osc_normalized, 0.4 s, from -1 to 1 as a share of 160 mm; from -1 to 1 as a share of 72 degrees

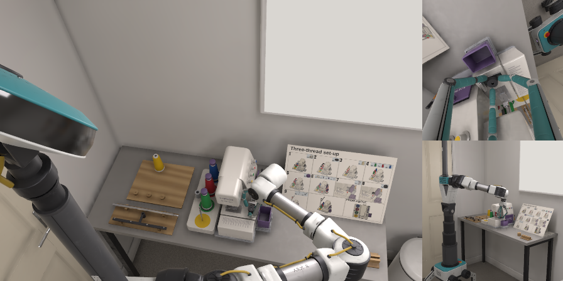R 512 -281 876, 11 27 -96, -39 90 20, 31, tips 0 -22 199, 19 11 199, -19 11 199. Base. Camera -278 -298 2281, 63 11 -77, 7 -99 -9

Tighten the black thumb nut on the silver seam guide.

[0.004, -0.001, 0.005, 0.028, 0.054, -0.194, 0.76, 0.000, 0.040, 0.000, -0.022, -0.016, -0.004, 0.030, -0.019, 0.000, 0.000, 0.000, 0.000]
